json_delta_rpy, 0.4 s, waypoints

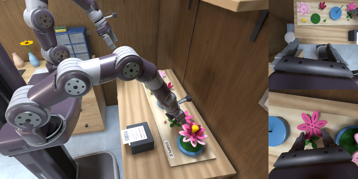R 632 -89 51, 46 14 -88, 29 -96 0, 57. L 358 331 344, 42 -8 -90, -23 -97 -2, 94. Base. Camera 314 -562 699, 13 76 -63, 98 -21 -5

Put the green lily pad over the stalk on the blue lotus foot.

{"right": {"position": {"x": -6.2, "y": 0.1, "z": 20.6}, "rotation": {"roll": 0.0, "pitch": -0.1, "yaw": 0.0}, "grip": 0.54}, "left": {"position": {"x": 0.0, "y": -0.1, "z": 0.0}}, "base": {"forward": 0.2, "left": 0.0, "turn_left": 0.0}}
